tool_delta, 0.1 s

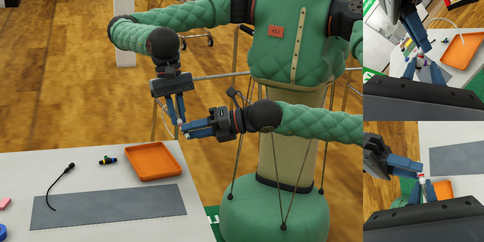R 0 581 1221, 21 94 -28, -94 11 -33, 14. L 27 602 1192, -95 29 12, 31 79 53, 35. Camera 785, 1 43 90, 100 -1 0

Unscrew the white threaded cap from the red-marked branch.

R499501501465500465486 L500500501500499500465
